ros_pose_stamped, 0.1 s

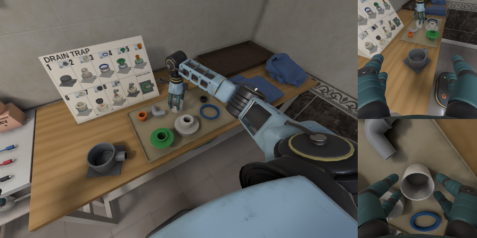R 573 -310 858, 0 0 -100, 67 -74 0, 62, tips 19 -39 131, 19 39 131, -19 39 131, -19 -39 131. L 430 272 1049, 24 -85 -47, -96 -27 0, 112, tips 19 66 131, 19 -66 131, -19 -66 131, -19 66 131. Base. Head -32 52. Camera 118 -39 1389, 53 -33 -79, -53 -85 0
right_pose: {position: {x: 0.5734, y: -0.3104, z: 0.8585}, orientation: {x: -0.934, y: -0.357, z: 0.000, w: 0.000}}
right_gripper: {position: 0.0622}
right_thumb: {thumb_x: 0.0186, thumb_y: -0.0394, thumb_z: 0.1311}
right_index: {index_x: 0.0186, index_y: 0.0390, index_z: 0.1311}
right_middle: {middle_x: -0.0186, middle_y: 0.0390, middle_z: 0.1311}
right_ring: {ring_x: -0.0186, ring_y: -0.0390, ring_z: 0.1311}
left_pose: {position: {x: 0.4303, y: 0.2723, z: 1.0488}, orientation: {x: 0.682, y: -0.520, z: 0.410, w: 0.311}}
left_gripper: {position: 0.1117}
left_thumb: {thumb_x: 0.0186, thumb_y: 0.0661, thumb_z: 0.1310}
left_index: {index_x: 0.0186, index_y: -0.0661, index_z: 0.1310}
left_middle: {middle_x: -0.0186, middle_y: -0.0661, middle_z: 0.1310}
left_ring: {ring_x: -0.0186, ring_y: 0.0662, ring_z: 0.1310}
base: {forward: 0.0000, left: 0.0000, turn_left: 0.000}
head: {pan: -0.554, tilt: 0.901}

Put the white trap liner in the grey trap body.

right_pose: {position: {x: 0.5734, y: -0.3104, z: 0.8586}, orientation: {x: -0.934, y: -0.357, z: 0.000, w: 0.000}}
right_gripper: {position: 0.0525}
right_thumb: {thumb_x: 0.0186, thumb_y: -0.0344, thumb_z: 0.1311}
right_index: {index_x: 0.0186, index_y: 0.0340, index_z: 0.1311}
right_middle: {middle_x: -0.0186, middle_y: 0.0340, middle_z: 0.1311}
right_ring: {ring_x: -0.0186, ring_y: -0.0340, ring_z: 0.1311}
base: {forward: -0.0001, left: 0.0000, turn_left: 0.000}
